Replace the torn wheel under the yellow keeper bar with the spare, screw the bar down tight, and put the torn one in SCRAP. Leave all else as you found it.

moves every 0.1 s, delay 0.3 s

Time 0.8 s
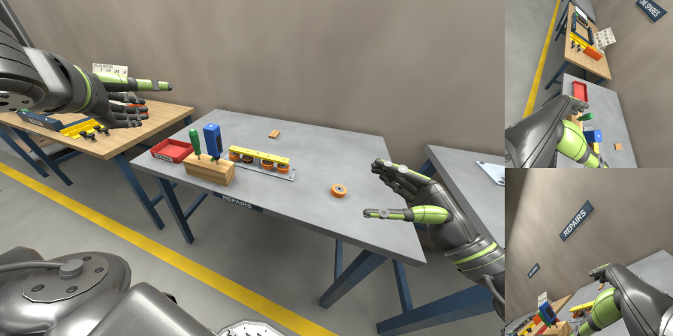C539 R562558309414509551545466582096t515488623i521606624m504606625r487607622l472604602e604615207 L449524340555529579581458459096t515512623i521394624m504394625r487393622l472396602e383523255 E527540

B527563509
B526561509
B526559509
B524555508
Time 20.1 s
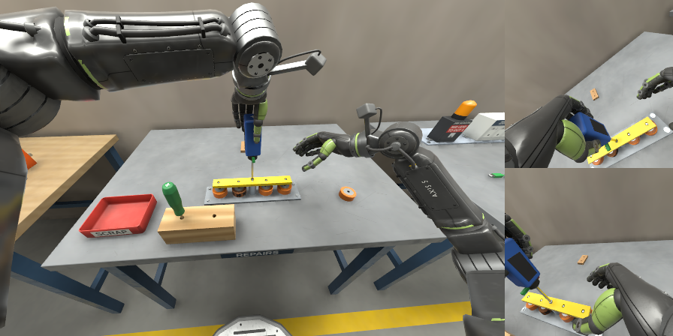C540 R538574351426567495493500600073t515503625i521591626m504591625r488592622l472593608e614585279 L503552347501600500509500400036t516479624i521428625m504428625r487429621l472432609e433508293 E496541

hold
hold
hold
hold
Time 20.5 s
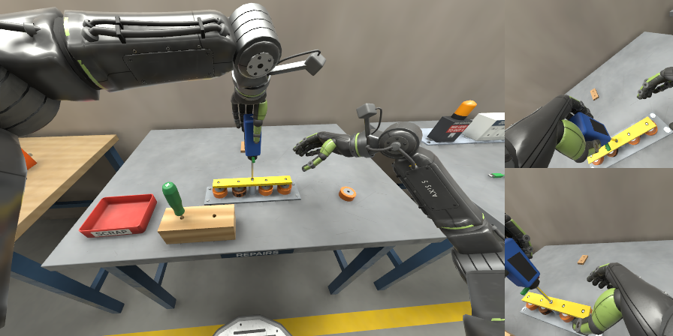C540 R538574351426567495493500600073t515503625i521591626m504591625r488592622l472593608e614585279 L503552347501600500509500400036t516479624i521428625m504428625r487429621l472432609e433508293 E496541

hold
hold
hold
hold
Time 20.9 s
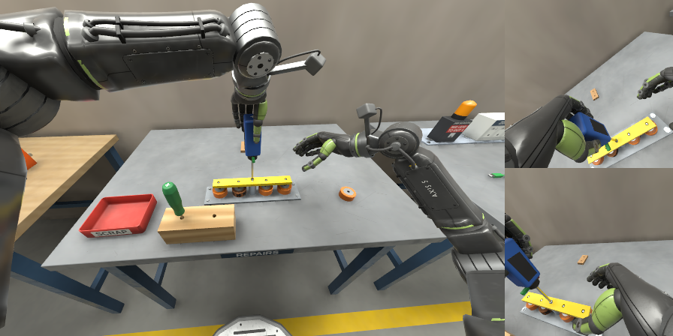C540 R538574351426567495493500600073t515503625i521591626m504591625r488592622l472593608e614585279 L503552347501600500509500400036t516479624i521428625m504428625r487429621l472432609e433508293 E496541

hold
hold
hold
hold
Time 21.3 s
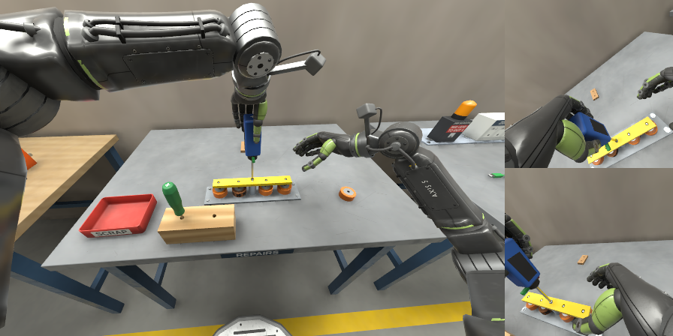C540 R538574351426567495493500600073t515503625i521591626m504591625r488592622l472593608e614585279 L502552347501600500509500400036t516479624i521428625m504428625r487429621l472432609e433508293 E496541

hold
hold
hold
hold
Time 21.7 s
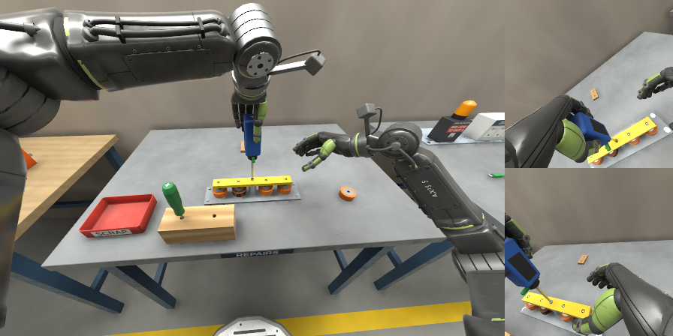C540 R538574351426567495493500600073t515503625i521591626m504591625r488592622l472593608e614585279 L502552347501600500509500400036t516479624i521428625m504428625r487429621l472432609e433508293 E496541

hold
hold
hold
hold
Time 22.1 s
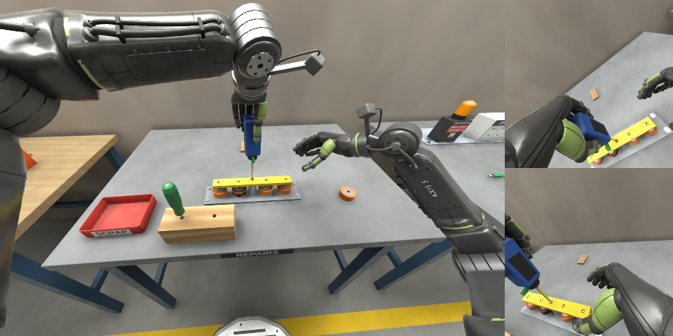C540 R538574351426567495493500600073t515503625i521591626m504591625r488592622l472593608e614585279 L502552347501600500509500400036t516479624i521428625m504428625r487429621l472432609e433508293 E496541

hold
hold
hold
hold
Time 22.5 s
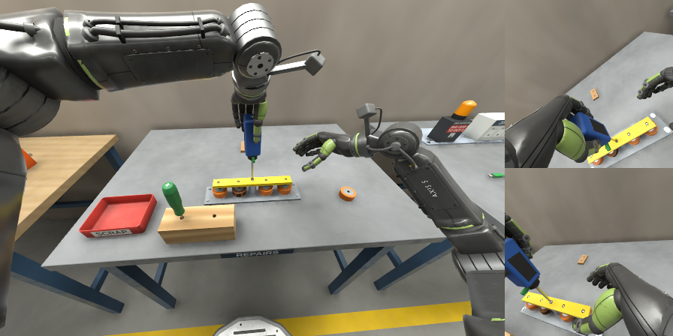C540 R538574351426567495493500600073t515503625i521591626m504591625r488592622l472593608e614585279 L502552347501600500509500400036t516479624i521428625m504428625r487429621l472432609e433508293 E496541

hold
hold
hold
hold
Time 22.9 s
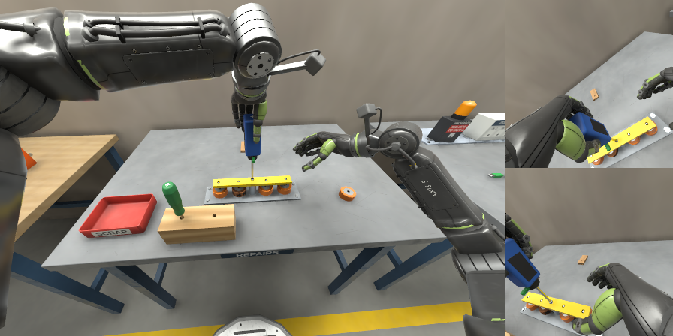C540 R538574351426567495493500600073t515503625i521591626m504591625r488592622l472593608e614585279 L502552347501600500509500400036t516479624i521428625m504428625r487429621l472432609e433508293 E496541

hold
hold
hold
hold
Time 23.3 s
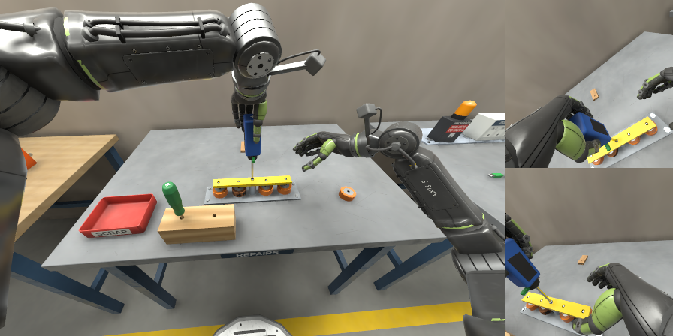C540 R538574351426567495493500600073t515503625i521591626m504591625r488592622l472593608e614585279 L502552347501600500509500400036t516479624i521428625m504428625r487429621l472432609e433508293 E496541

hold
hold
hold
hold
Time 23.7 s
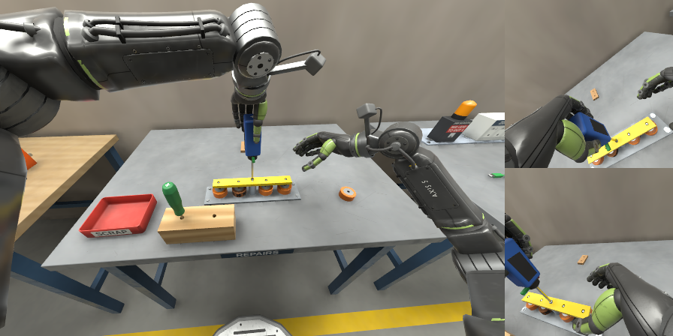C540 R538574351426567495493500600073t515503625i521591626m504591625r488592622l472593608e614585279 L502552347501600500509500400036t516479624i521428625m504428625r487429621l472432609e433508293 E496541

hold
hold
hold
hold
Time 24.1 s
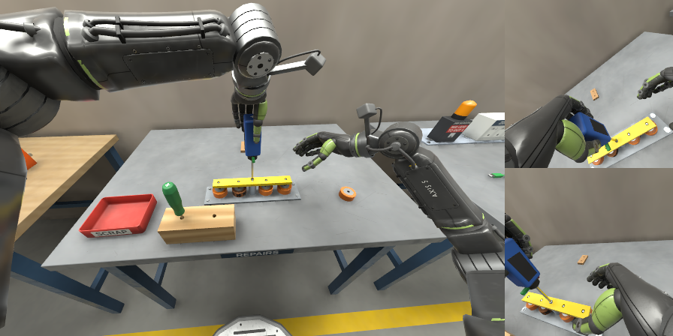C540 R538574351426567495493500600073t515503625i521591626m504591625r488592622l472593608e614585279 L502552347501600500509500400036t516479624i521428625m504428625r487429621l472432609e433508293 E496541

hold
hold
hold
Lt501465488i499520495m501511497
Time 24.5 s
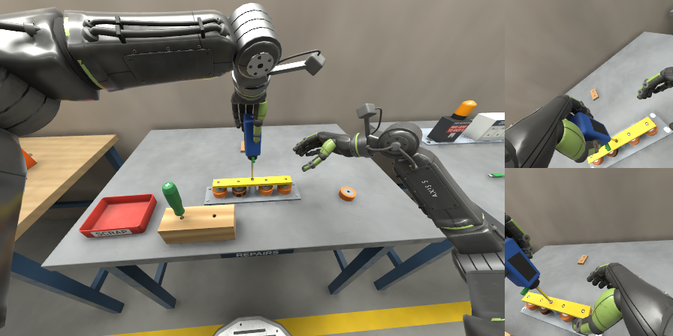C540 R538574351426567495493500600073t515503625i521591626m504591625r488592622l472593608e614585279 L502552347501600500509500400036t516479624i521428625m504428625r487429621l472432609e433508293 E496541

hold
L499507499
L499506500
L499504499
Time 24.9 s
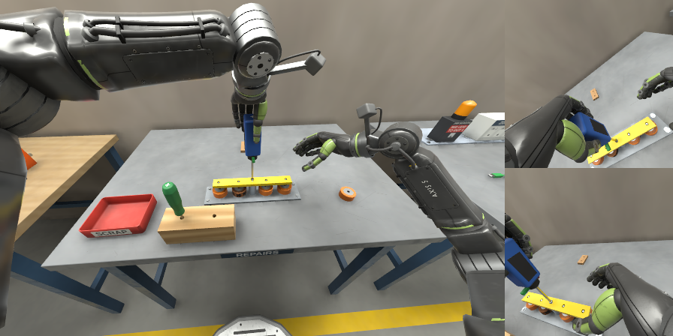C540 R538574351426567495493500600073t515503625i521591626m504591625r488592622l472593608e614585279 L502552347501600500509500400036t515479624i521428625m504428625r487429621l472432609e433508293 E496541

L499499499
L498493498
L496487495
L493482490
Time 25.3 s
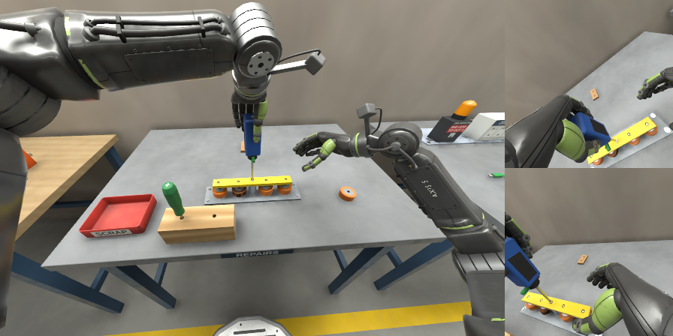C541 R538574351426567495493500600073t515503625i521591626m504591625r488592622l472593608e614585279 L503551347501600499509499400036t515479624i521428625m504428625r487428621l472432609e433508293 E496541

L486484481500501500500
L479488473500502500500
L474493466
L471496461499502499500e465495482
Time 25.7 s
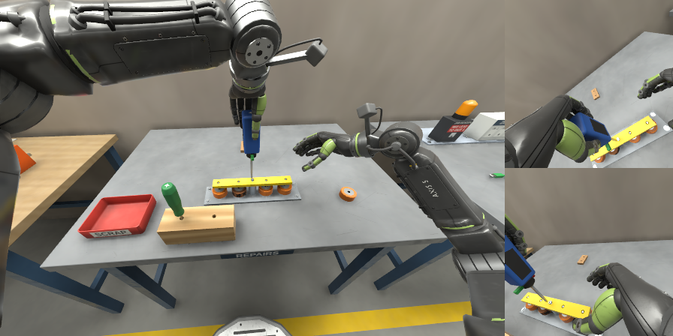C541 R538574350426567495493500600073t515503625i521591626m504591625r488592622l472593608e614585278 L501548345501600499509499400036t515479624i521428626m504428625r487428622l472432609e432506291 E496541

L469498459499502499500e463497479
L469498459499502500500e464500479
L472501463499502500500e469502481
L477503469500502500500
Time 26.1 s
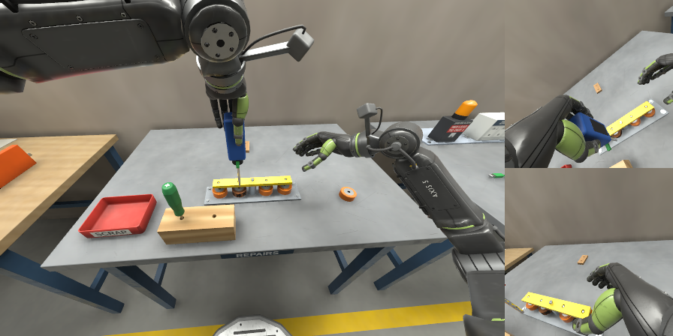C541 R538574351426567495493500600073t515503625i521591626m504591625r488592622l472593608e615585278 L491545331501600499507499400036t515479624i521428626m504428625r487428622l472432609e419504285 E496541

L484506478
L490508487499501500500
L495507493
L498505497
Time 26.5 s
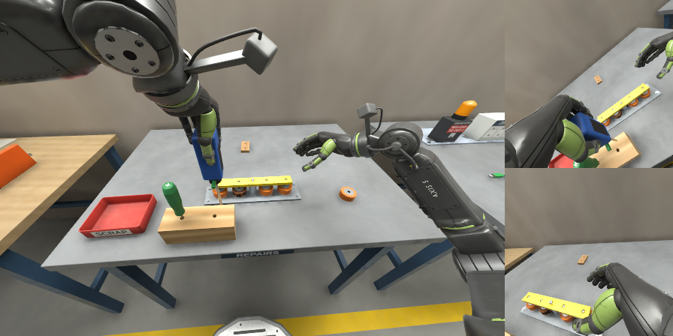C541 R538573351426567495493500600073t515503625i521591626m504591625r488592622l472593608e615585279 L480546316502600499504499400036t515479624i521428626m504428625r487428622l472432609e405505277 E496541

hold
hold
hold
hold
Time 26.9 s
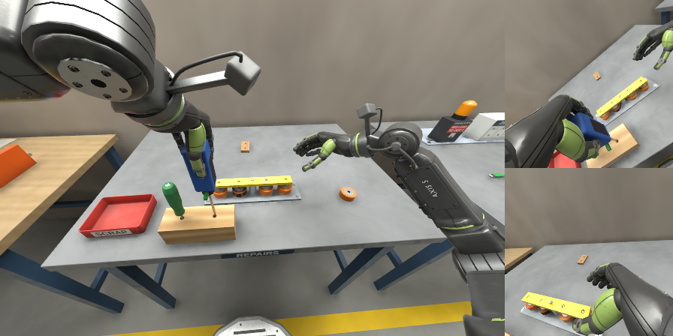C541 R538574351426567495493500600073t515503625i521591626m504591625r488592622l472593608e615585279 L477549313502600498503498400036t515479624i521428626m504428625r487428622l472432609e401506275 E496541

hold
L499499499
L499500499
L498502500
L498504500
L498508499
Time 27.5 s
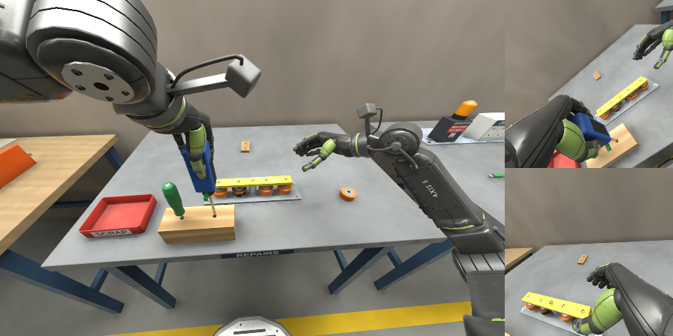C541 R538574351426567495493500600073t515503625i521591626m504591625r488592622l472593608e615585279 L477550313502600498503498400036t515479624i521428626m504428625r487428622l472432609e401506276 E496541

L498511498
L499515499
L499518499
L499521499
